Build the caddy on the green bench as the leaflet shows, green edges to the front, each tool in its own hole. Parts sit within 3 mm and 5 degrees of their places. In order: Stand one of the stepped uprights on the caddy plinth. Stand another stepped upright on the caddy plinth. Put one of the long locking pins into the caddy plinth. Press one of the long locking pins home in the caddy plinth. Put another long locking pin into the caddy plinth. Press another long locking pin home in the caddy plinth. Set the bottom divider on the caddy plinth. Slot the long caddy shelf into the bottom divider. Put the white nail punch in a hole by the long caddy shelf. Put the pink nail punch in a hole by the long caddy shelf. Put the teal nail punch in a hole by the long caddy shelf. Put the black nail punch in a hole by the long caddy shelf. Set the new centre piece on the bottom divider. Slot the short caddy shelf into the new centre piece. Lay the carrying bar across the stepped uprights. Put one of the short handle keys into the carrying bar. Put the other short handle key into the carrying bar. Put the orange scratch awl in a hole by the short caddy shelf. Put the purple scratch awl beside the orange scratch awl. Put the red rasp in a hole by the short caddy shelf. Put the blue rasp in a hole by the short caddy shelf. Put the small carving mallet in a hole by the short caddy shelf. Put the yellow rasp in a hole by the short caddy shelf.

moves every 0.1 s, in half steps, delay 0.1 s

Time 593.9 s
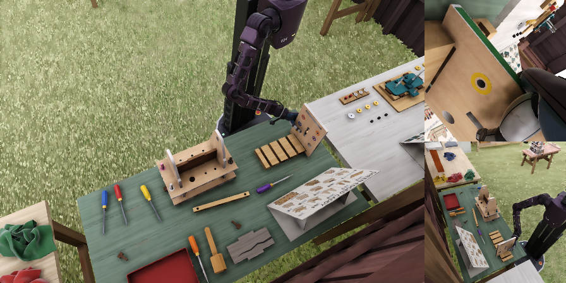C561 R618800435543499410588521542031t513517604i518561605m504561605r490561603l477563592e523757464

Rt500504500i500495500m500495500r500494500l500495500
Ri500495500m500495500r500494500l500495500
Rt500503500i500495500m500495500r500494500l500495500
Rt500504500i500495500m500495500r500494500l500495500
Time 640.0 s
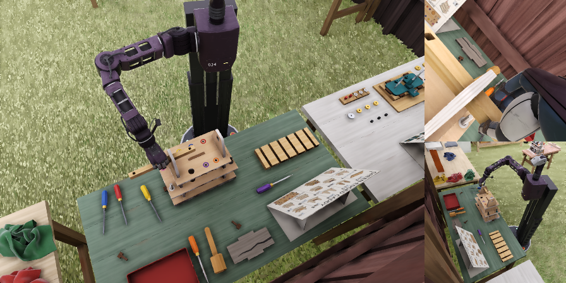C561 R448753366503600499562497422016t513521605i519551606m502548606r489545602l477543591e399692439

Rt500496499i501505500m500505500r500504500l499505500
Rt500488499i500515499m500517499r500518500l499518501
Rt500492499i499512499m501513499
Rt500497500i498507499m501509499r501512500l500512501
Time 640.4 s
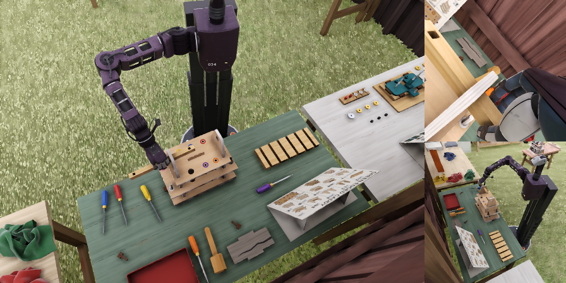C561 R448753366503600499562497422035t513513604i520562605m502560606r488557602l476556592e399692439

Ri498501500l501508500
Rt499502500
R501494503r500501500
R502472501
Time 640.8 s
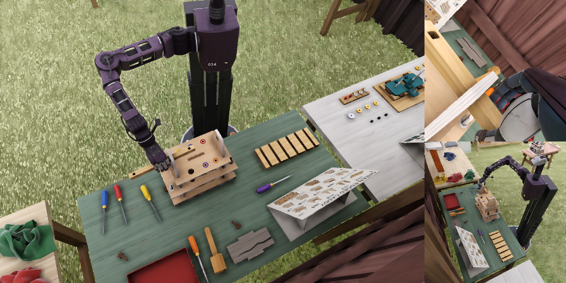C561 R447753366503600499562497422039t513513604i518565605m503564605r489564602l477567592e399692439

R505446503
R520428510498506504500
R539426520498512508500
R564450532496520513500
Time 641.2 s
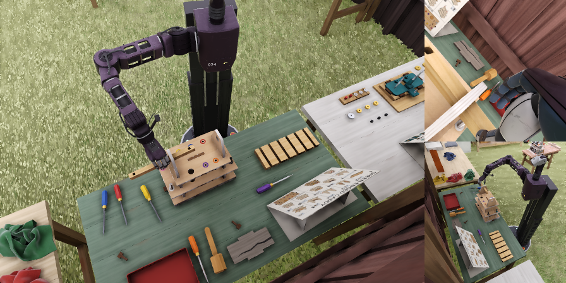C561 R449743367502600498560498420039t512513604i518565605m503564605r489565602l477567592e399689441

R582482541494526517500
R579500539494526517500
R564502532494522513500e530474466
R538500519
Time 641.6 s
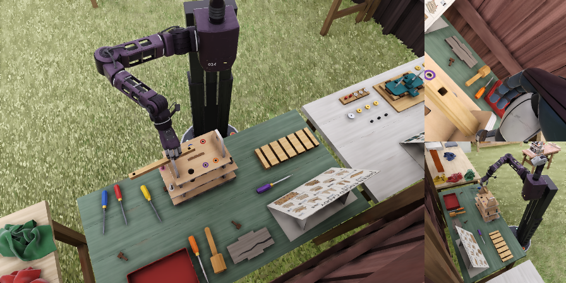C561 R463738374490599495547500412039t512513604i518565605m503564605r489565602l477567592e403683435

hold
hold
hold
hold
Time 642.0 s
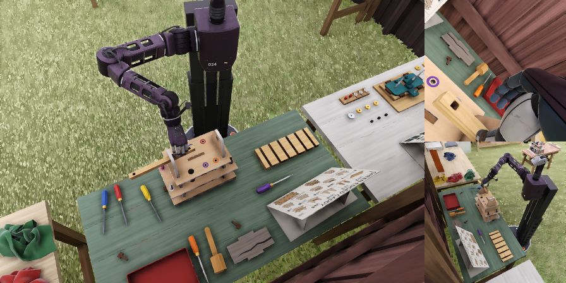C561 R466738375489599494544500410039t512513604i518565605m503564605r489565602l477567592e404682434

R504500502t500500501i500501501
Rt500495501i501507501m500504501r500495498l500499500
Rt500486501i501512501m501512501r501481490l502486497
Rt500480499i502519499m501520501r502472473l505470485
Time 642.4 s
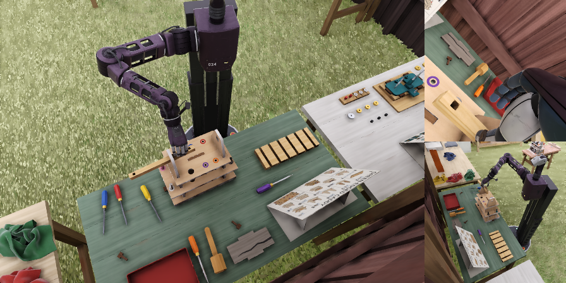C561 R466739375489599494544500410050t512508605i518572606m504569606r490557599l478563592e404682434

Rt501482498i502517498m502520499r502476461l505468467
Rr502488469l502482465
Rm501506499l500497477
Rl500501490
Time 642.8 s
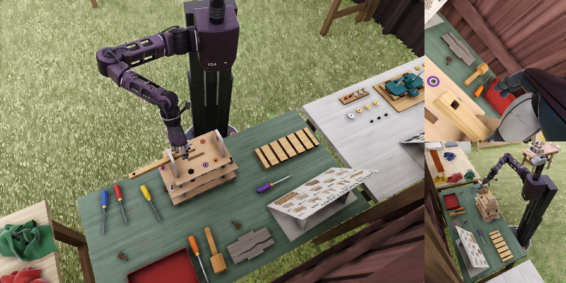C561 R466739375489599494544500410081t513491603i520589604m505588605r492533561l482532557e404682434

Rt500499500r500501496l501500496
Rt500505501i500497501m500496500l501500497
R499506502t500509501i500488501m500488500
R496518500498502499500t500512501m500488500
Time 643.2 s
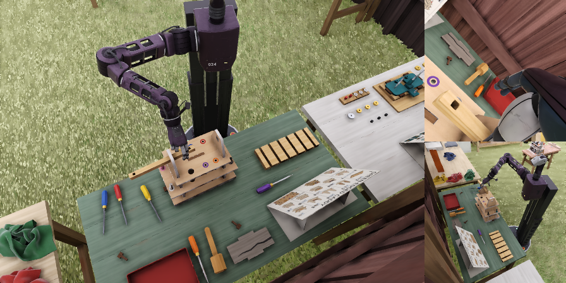C561 R466739375489599494544500410081t513493604i520587605m505587605r492534556l482533550e404683434

R491526500t499513500i500489500m500488500
R491528500t499512500i500490500m500488500
R496530500t500512500i500489500m500488500
R500534500t500506500i500495500m500495500
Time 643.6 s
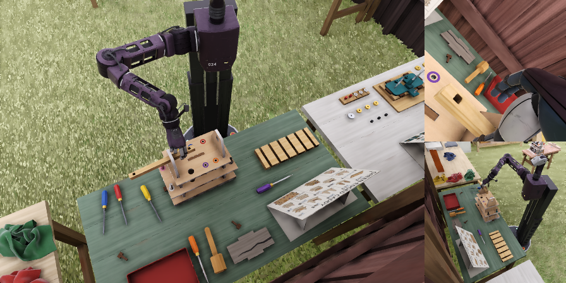C561 R464744375489599494543499410050t512508604i520571606m505570605r492534556l483533550e403685434

R502536501497500501500t500504500i500496500m500496500
R502534501t500507499i500497499m500497499r500500499
R501524503t500501500i500498500m500498500
R502510501
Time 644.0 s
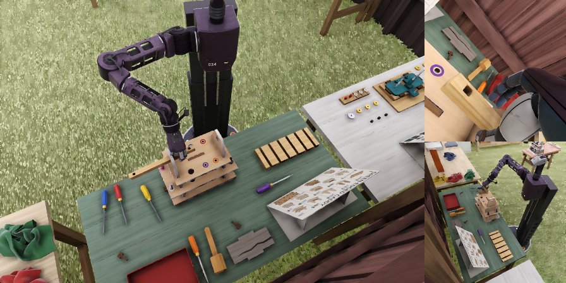C561 R464751375489599493543498410036t512516604i520565605m505564605r492534555l483533550e404688433

hold
Rt500499500
Rt500503500i500496500m500496500
Rt500505500i500494500m500495500
Ri500494500m500495500
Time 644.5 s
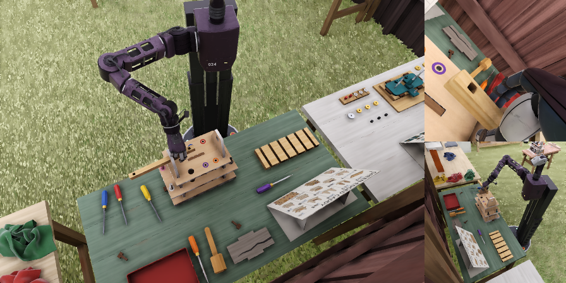C561 R464751375489599493543498410035t512515604i520563606m505562605r492534555l483533550e404688433

Rt500504500i500494500m500495500
Rt500504500i500494500m500495500
Rt500504500i500494500m500495500
Rt500504500i500494500m500495500
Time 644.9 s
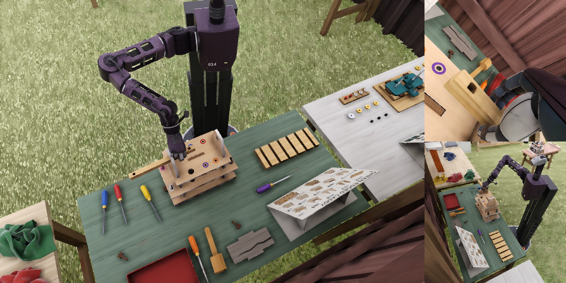C561 R464751375489599493543498410022t512520605i520555606m505556605r492534555l483533550e404688433

Rt500505500i500493500m500495500
Rt500505500i500499499m500495500
Rt501511497i499493498m500495498
Rt503525490i497487495m499489494r500500498l500500498
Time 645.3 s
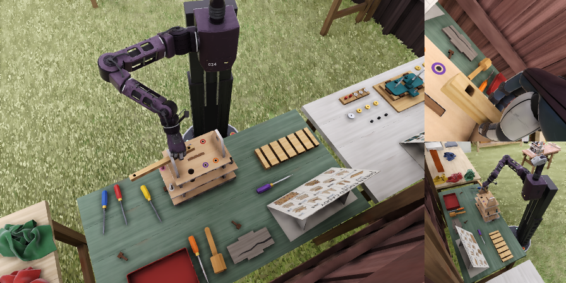C561 R464751375489599493543498410017t512522605i521552606m505552606r492534555l483533550e404688433

Rt505536481i496481491m499483490
Ri496481491r500500497l500500498
Rt505536482i498479491m498482491l500500498
Rr500500498
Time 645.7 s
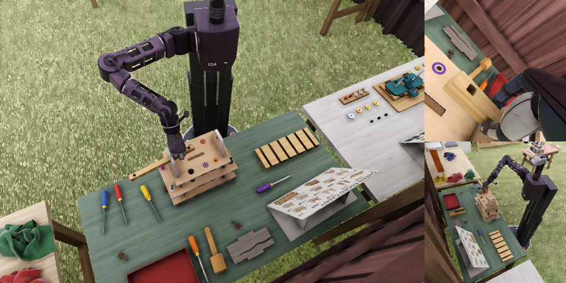C561 R464752375489599493543498410014t511524604i516551605m506551605r492534552l482533547e404688433

Rt506536481r500500498l501501498
hold
Ri497480491r500500498l500500498
hold
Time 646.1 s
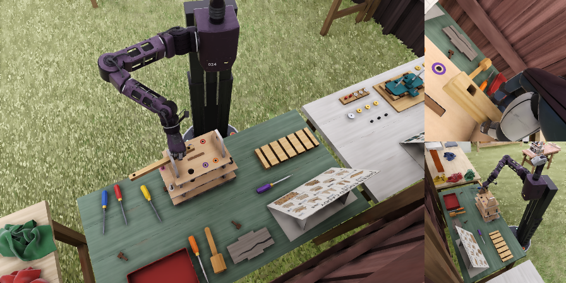C561 R464751375489599493543498410014t512524604i520550606m502551605r492534550l483534545e404688433

Rr499500498l500500498
hold
hold
R506500505501500503500i495481491r500501499l500501500
R510500507499500506500
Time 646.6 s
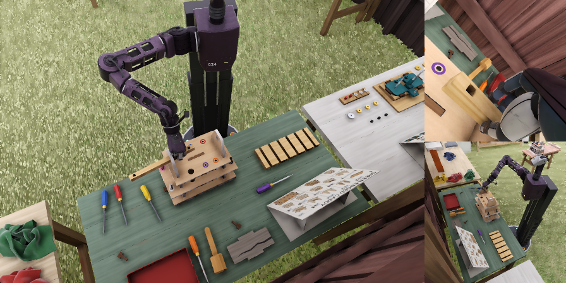C561 R464752375488599493543499410014t511525604i518551606m502551605r491534548l482534543e404688433

R512502508498500508500
R513502509498500508500
R519502512498500508500i500479490m502482490r500501499l500501499
R526500515
